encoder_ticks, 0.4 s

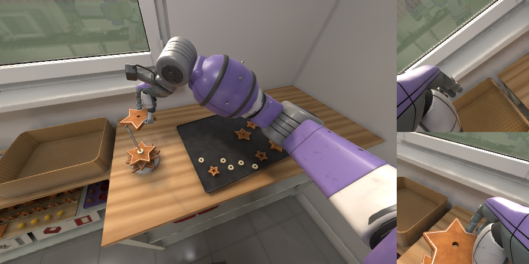R joints 88 16 -60 103 56 -77 59, 481 123 239, -16 37 -91, 91 41 0, 37, tips 15 11 114, 15 81 113, 7 45 62, -10 42 56. L joints 91 87 -41 105 80 -86 26, 441 447 345, 0 0 -100, -99 -17 0, 96, tips 15 12 123, 21 -106 124, 4 -106 125, -13 -107 122. Torso joints 478. Base. Camera 142 -11 508, 68 -9 -73, -13 -99 0
3054,2226,1369,3217,2681,1172,2722,37,15,11,114,15,81,113,7,45,62,-10,42,56,3082,3033,1585,3243,2959,1067,2343,96,15,12,123,21,-106,124,4,-106,125,-13,-107,122,478,0,0,2048

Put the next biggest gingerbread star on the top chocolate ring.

3064,2154,1337,3168,2652,1186,2752,22,17,22,112,16,71,111,7,45,62,-10,43,56,3080,3033,1583,3244,2959,1069,2343,96,15,12,123,21,-106,124,4,-106,125,-13,-107,122,479,0,0,2048
